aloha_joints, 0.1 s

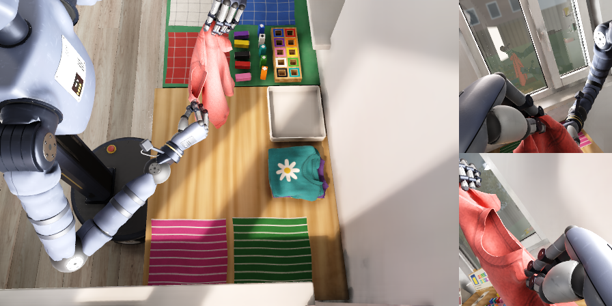R joints -1 36 -36 122 124 -6 -23, 408 -3 1053, 6 99 -9, 94 -3 33, 0, tips 12 42 124, 22 48 125, 2 48 126, -13 47 122, -28 49 110. L joints 64 29 -29 84 126 -97 -29, 464 100 1258, -43 -46 -77, 4 85 -53, 0, tips 14 -44 125, 23 -52 126, 2 -52 127, -13 -47 122, -28 -49 109. Torso joints 775. Base. Camera 487 -534 1985, 2 37 -93, 100 -3 1
[1.109, 0.508, -0.499, 1.464, 2.205, -1.690, -0.511, 0.00, 0.014, -0.044, 0.125, 0.023, -0.052, 0.126, 0.002, -0.052, 0.127, -0.013, -0.047, 0.122, -0.028, -0.049, 0.109, -0.024, 0.632, -0.621, 2.131, 2.156, -0.101, -0.406, 0.00, 0.012, 0.042, 0.124, 0.022, 0.048, 0.125, 0.002, 0.048, 0.126, -0.013, 0.047, 0.122, -0.028, 0.049, 0.110, 0.775, 0.000, 0.000, 0.000]

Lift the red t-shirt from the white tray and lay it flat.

[1.094, 0.532, -0.493, 1.492, 2.177, -1.650, -0.489, 0.00, 0.020, -0.080, 0.107, 0.018, -0.031, 0.116, 0.005, -0.039, 0.120, -0.013, -0.047, 0.122, -0.027, -0.050, 0.109, 0.036, 0.640, -0.574, 2.068, 2.192, -0.273, -0.410, 0.00, 0.020, 0.072, 0.108, 0.018, 0.030, 0.116, 0.005, 0.038, 0.120, -0.013, 0.047, 0.122, -0.028, 0.049, 0.110, 0.774, 0.000, 0.000, 0.000]
